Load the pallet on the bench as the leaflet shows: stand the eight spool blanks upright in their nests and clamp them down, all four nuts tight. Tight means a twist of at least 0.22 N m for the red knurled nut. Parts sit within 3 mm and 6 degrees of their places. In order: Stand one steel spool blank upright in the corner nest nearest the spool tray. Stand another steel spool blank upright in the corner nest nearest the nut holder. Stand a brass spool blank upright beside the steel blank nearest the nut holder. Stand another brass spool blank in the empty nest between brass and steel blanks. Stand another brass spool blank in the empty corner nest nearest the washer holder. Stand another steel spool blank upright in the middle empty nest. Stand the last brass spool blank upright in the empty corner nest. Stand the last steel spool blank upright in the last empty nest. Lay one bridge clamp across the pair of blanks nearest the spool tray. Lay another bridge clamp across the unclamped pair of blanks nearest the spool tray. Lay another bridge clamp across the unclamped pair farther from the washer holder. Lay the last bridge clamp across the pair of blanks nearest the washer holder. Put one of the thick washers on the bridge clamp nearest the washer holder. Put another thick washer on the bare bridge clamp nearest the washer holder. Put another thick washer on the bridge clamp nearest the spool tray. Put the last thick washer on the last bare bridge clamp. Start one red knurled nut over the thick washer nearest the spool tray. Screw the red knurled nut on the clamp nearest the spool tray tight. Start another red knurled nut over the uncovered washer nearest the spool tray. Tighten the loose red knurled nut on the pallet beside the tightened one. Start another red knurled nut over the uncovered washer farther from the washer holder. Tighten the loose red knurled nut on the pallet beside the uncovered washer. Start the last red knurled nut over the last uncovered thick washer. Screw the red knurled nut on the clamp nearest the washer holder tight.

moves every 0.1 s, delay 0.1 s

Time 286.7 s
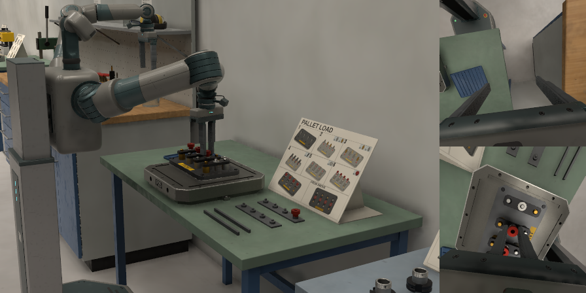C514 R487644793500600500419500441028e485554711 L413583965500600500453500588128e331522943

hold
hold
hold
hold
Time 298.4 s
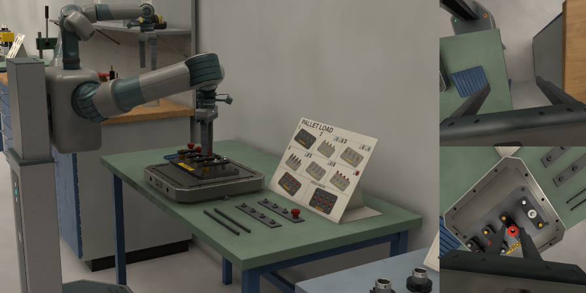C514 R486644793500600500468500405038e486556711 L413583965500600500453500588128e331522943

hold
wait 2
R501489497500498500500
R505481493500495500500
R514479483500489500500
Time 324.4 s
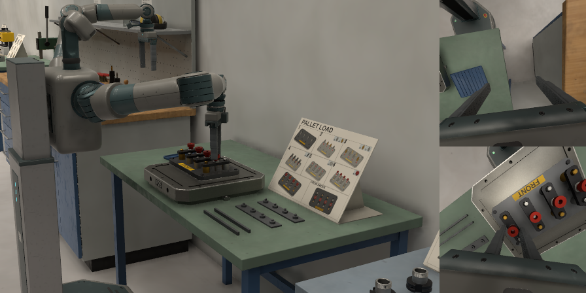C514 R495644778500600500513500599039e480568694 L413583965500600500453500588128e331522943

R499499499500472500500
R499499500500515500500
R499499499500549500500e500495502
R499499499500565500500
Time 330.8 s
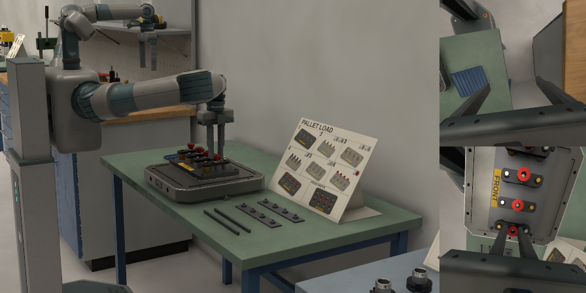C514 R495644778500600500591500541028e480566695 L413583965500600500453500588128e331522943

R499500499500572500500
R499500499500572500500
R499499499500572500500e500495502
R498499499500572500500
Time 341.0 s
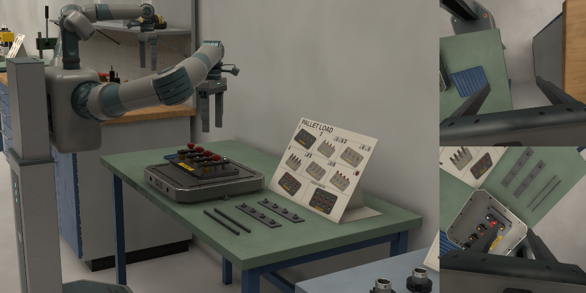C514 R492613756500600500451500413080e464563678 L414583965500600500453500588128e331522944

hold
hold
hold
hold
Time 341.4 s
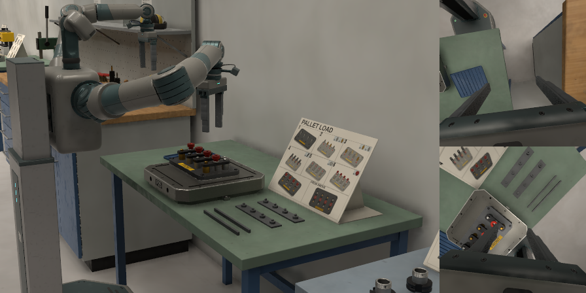C514 R492613756500600500451500413080e464563678 L414583965500600500453500588128e331522944

done
